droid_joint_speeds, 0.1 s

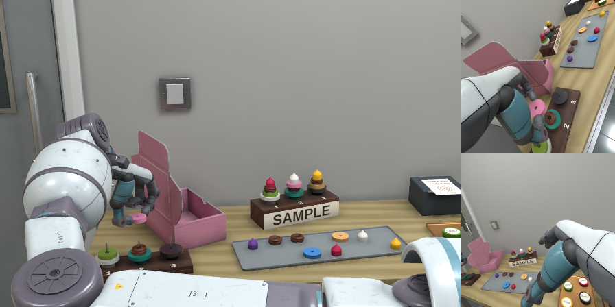R joints 93 33 -17 130 67 -81 69, 634 -30 310, 7 78 -62, 94 15 29, 119, tips 21 -14 152, 30 130 154, 6 130 155. L joints 119 92 -67 83 109 -74 -35, 633 723 123, 0 0 -100, -90 43 1, 21, tips 24 -29 133, 25 -86 135, 9 -54 88. Torso joints 276. Base. Camera -534 402 660, 95 9 -31, 8 -100 -2

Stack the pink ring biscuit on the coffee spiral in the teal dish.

[0.00, 0.00, 0.00, 0.00, 0.00, 0.00, 0.00, 0.00, 0.000, 0.000, 0.000, 0.000, 0.000, 0.000, 0.000, 0.000, 0.000, -0.13, 0.03, -0.08, 0.04, 0.06, 0.19, -0.06, 0.83, 0.000, 0.000, 0.000, 0.000, 0.000, 0.000, 0.000, 0.000, 0.000, 0.000, 0.000, 0.000, 0.00]
